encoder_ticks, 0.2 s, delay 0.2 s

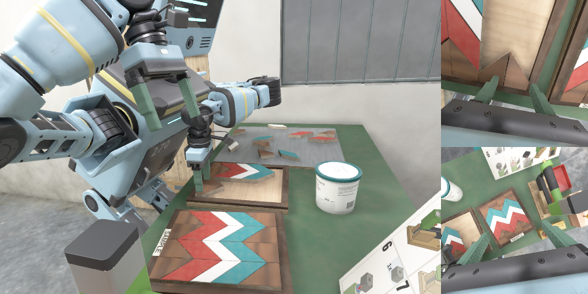R joints 163 66 -77 120 -70 115 -123, 399 -332 331, 33 -8 -94, -1 -100 8, 110. L joints 130 -5 -91 112 94 -87 129, 296 -96 58, -1 0 -100, 19 -98 0, 65. Torso joints 267. Base. Camera 670 -705 444, -42 83 -36, 90 42 -7
3901,2798,1174,3414,1250,3357,652,110,3530,1987,1016,3327,3121,1061,3512,65,267,0,0,2048

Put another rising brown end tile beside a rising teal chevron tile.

3904,2796,1176,3411,1252,3360,652,110,3546,2134,1029,3434,3141,1054,3492,65,265,0,0,2048
